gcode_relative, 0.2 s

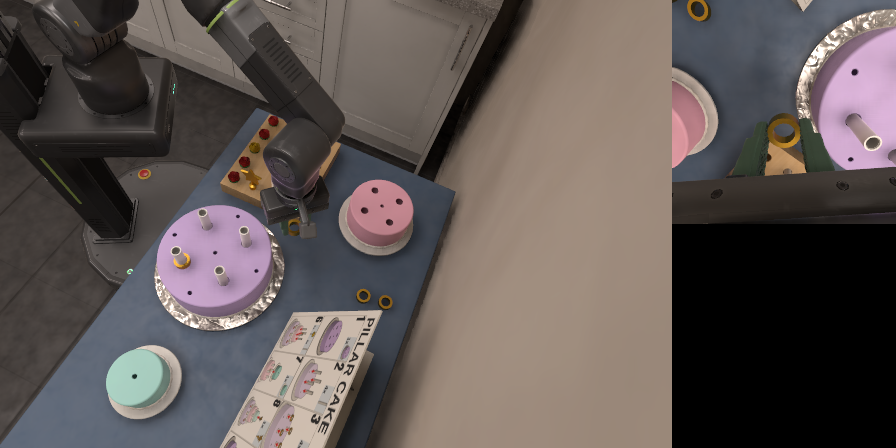R 455 -389 171, 1 0 -100, -96 -27 -1, 29. Base. Camera 427 -753 869, 14 46 -88, 99 -9 11

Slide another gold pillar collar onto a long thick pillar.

G91 G1 X-46.1 Y12.8 Z8.0 A0.0 B0.0 C0.0 S19.1
